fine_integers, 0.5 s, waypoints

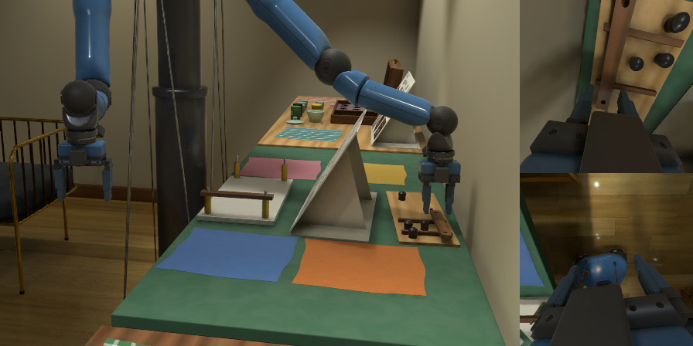R 527 -142 914, 0 0 -100, 0 -100 0, 94. L 379 709 846, 3 3 -100, -11 -99 -3, 44. Base. Camera 1902 249 1338, -97 1 -26, 0 100 2
52709,-14187,91445,31414,-2,-7,9400,37880,70897,84643,-31068,1699,-479,4381,0,0,0

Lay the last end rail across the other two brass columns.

52714,-14183,91443,31415,-2,-5,9400,37928,70901,83041,-31020,1695,-642,4381,21,-3,0
